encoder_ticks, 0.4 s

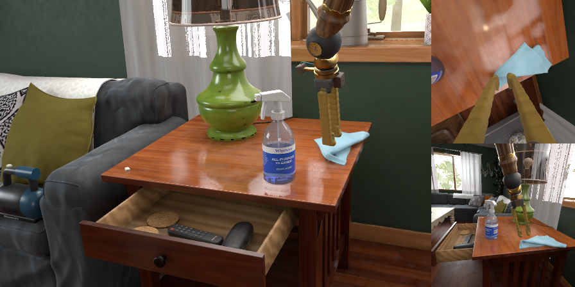R joints -41 39 107 -34 24 -7, 742 541 714, 32 -2 -95, 93 -20 32, 26. Camera -645 274 1188, 85 41 -33, 41 -91 -7
1577,2496,3264,1662,2320,1972,26

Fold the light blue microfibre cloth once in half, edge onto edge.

1603,2526,3153,1883,2426,1914,29
